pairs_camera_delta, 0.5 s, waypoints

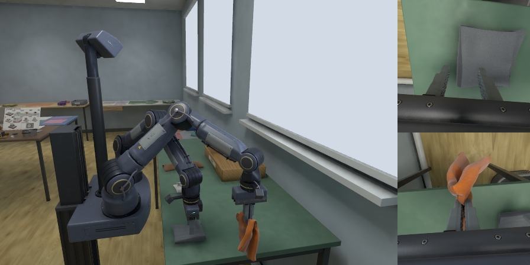R 174 305 851, 0 97 25, -98 5 -19, 4. L -32 384 980, -1 95 30, -19 -30 94, 45. Base. Camera 688, 0 -97 -25

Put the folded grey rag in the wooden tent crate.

R: position x=+0 y=+0 z=+0 grip=-1 | L: position x=+3 y=+45 z=+14 rotation rx=-0.4 ry=-0.4 rz=-0.6 grip=+3 | base forward=+0 left=+0 turn_left=+0.0
